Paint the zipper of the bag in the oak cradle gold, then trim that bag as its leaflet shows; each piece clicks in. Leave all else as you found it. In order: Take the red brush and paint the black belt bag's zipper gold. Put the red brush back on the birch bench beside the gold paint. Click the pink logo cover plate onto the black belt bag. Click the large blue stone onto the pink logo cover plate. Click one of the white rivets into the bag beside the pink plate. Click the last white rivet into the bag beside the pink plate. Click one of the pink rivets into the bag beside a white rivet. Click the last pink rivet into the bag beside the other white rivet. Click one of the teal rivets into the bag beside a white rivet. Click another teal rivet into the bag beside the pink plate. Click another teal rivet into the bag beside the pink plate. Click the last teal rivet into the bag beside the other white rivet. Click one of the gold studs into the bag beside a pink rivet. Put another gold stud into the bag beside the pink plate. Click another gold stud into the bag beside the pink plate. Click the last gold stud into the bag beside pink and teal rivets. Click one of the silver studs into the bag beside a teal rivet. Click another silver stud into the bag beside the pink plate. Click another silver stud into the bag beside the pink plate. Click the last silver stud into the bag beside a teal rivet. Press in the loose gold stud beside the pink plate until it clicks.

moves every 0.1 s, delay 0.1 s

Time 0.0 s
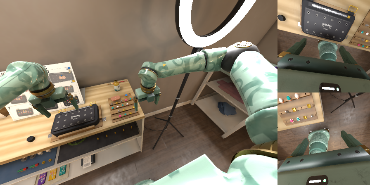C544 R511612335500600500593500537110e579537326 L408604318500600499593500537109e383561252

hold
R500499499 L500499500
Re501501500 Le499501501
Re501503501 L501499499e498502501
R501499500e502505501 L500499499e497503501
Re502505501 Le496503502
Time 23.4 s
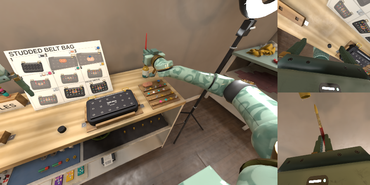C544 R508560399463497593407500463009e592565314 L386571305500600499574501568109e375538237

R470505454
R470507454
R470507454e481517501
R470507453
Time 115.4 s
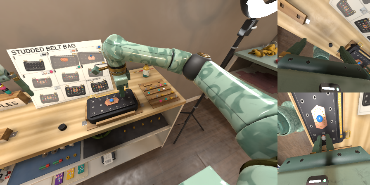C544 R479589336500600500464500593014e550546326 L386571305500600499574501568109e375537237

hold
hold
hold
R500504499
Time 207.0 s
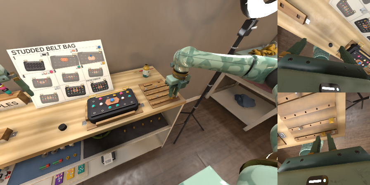C544 R548602347500600500593500536023e608543308 L386571305500600499574501568109e375537237

R499512501
R499513500
R500510499
R500505499
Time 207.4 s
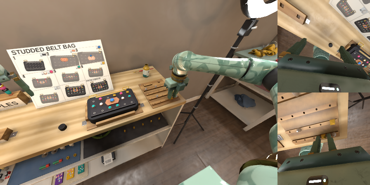C544 R548606347501600500593500536023e608544308 L386571305500600499574501568109e375537237

hold
hold
R500500500500500500484
hold
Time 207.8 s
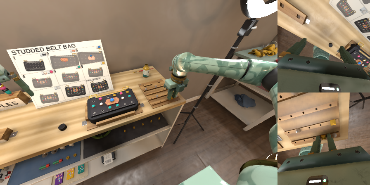C544 R548607347500600500593500536023e608545308 L386571305500600499574501568109e375537237

hold
hold
hold
hold
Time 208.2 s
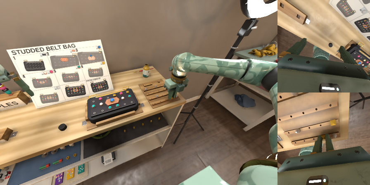C544 R548607347500600500593500536013e607545308 L386571305500600499574501568109e375537237

R501493499
R501486499
R500478500
R498471500
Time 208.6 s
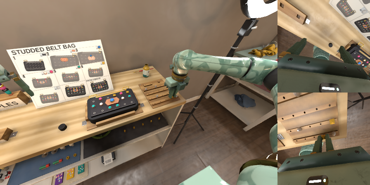C544 R548603347500600500593500536013e608544308 L386571305500600499574501568109e375537237

R491464499
R482460497
R468470496
R456484495
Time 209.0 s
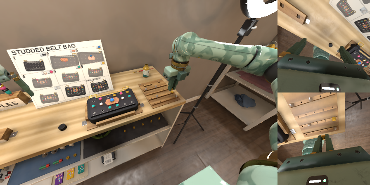C544 R542588346500600500593500536013e605538310 L386571305500600499574501568109e375537237

R451493495
R450497495
R450500494
R449500494
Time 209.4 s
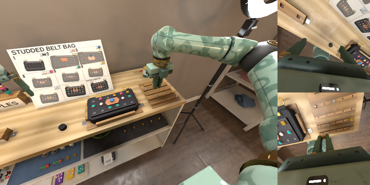C544 R517585344501600500593499536013e585534321 L386571305500600499574501568109e375537237

R450500494
R450500494
R450500495
R449500495
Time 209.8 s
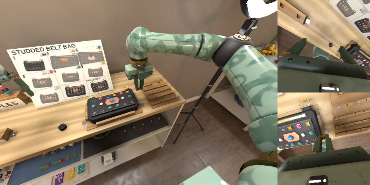C544 R495585342501600500593499536013e565532326 L386571305500600499574501568109e375537237

R449500494
R450500494
R450500495
R452501495
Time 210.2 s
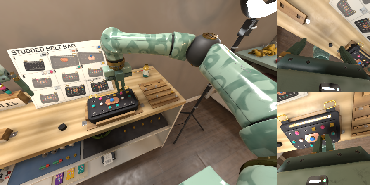C544 R473585340501600500593499536013e543531324 L386571305500600499574501568109e375537237

R461505495
R473508497
R486509499
R496508500
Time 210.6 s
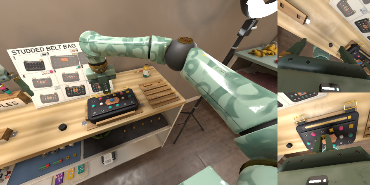C544 R460588338501600500593499536013e530534321 L386571305500600499574501568109e375537237

R500506500
R501505500
hold
hold
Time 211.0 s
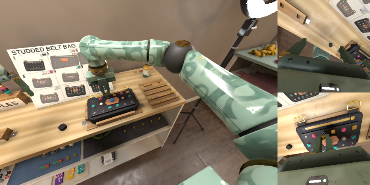C544 R460590338500600500593500536013e530535321 L386571305500600499574501568109e375537237

hold
R507493500499498499500
R514488500498494496500
R523490501497489493500
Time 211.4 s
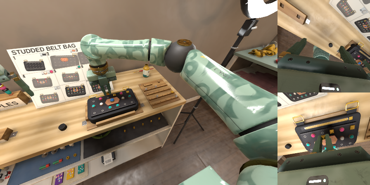C544 R463588338503600499592498540013e531533322 L386571305500600499574501568109e375537237

R530496501496486491500
R533499501496485490500
R534499502496485490500
R534499502496485490500
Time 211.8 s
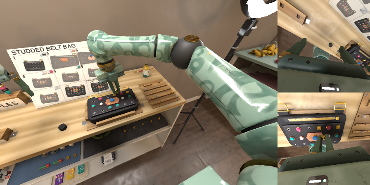C544 R476587339517598495580489559013e537532323 L386571305500600499574501568109e375537237

R535499502496484490500
R535499502495484489500
R534499502495485489500
R534499503496485490500
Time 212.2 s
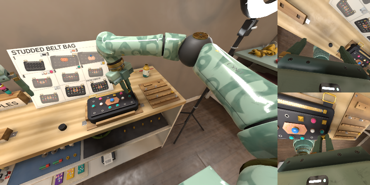C544 R491587340532594495561483577013e543530324 L386571305500600499574501568109e375537237

R534498503496484490500
R534498502496484490500
R534499503496484489500e512488499
R534498503496484489500e512485498
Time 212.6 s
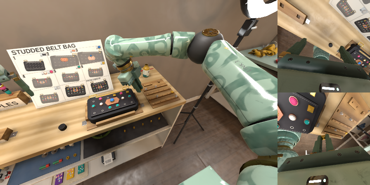C544 R504586342545589498541481589013e548529325 L386571305500600499574501568109e375537237

R534498503496485490500e513486498
R534499503495485490500e513487498
R533498504496485490500e513486497
R533497504496484490500
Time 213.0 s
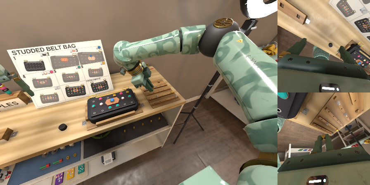C544 R521586343559581506513483598013e556521324 L386571305500600499574501568109e375537237

R533497504496484490500e515493498
R533498504496485490500e516492497
R532498504496485490500e517497498
R531499503496485490500
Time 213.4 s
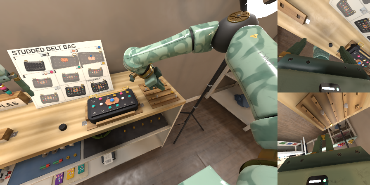C544 R533585346567573515491489599013e561520323 L386571305500600499574501568109e375538237

R529501504496485490500
R525504504496486491500e515500498
R521510503497488492500
R515519501499493495500
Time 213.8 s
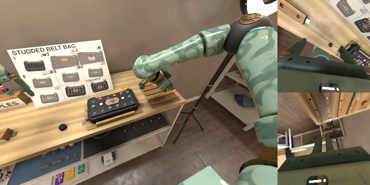C544 R545587347572565526468498595013e569520323 L386571305500600499574501568109e375538237

R510527500
R505528500
R501524500
R499514499
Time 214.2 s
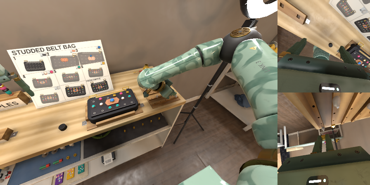C544 R549599348573562528464500593013e571530324 L386571305500600499574501568109e375538237

hold
hold
hold
hold
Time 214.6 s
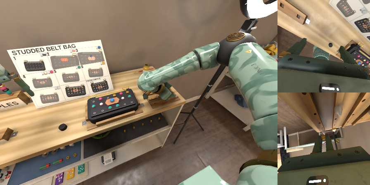C544 R549600348573562528464499593013e571531325 L386571305500600499574501568109e375538237

hold
hold
R500505500
R500511500
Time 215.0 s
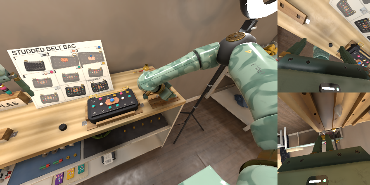C544 R549601348573562528464499593013e571531325 L386571305500600499574501568109e375538237

R499511500
R499509500
R500507500
R501505499
